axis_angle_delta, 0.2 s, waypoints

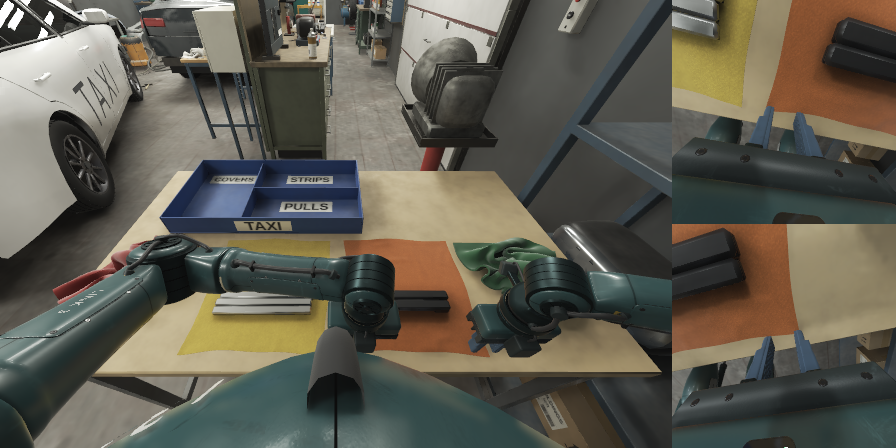R 274 -282 41, 0 0 -100, 0 -100 0, 29. L 281 -42 44, 1 1 -100, 0 -100 -1, 29. Base. Head 0 45. Camera 111 0 528, 71 0 -71, 0 -100 0

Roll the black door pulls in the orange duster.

right position: 0.1 0.0 -0.3
left position: 0.0 -0.1 -0.3; rotation: 0.46 0.10 -0.88 0.1
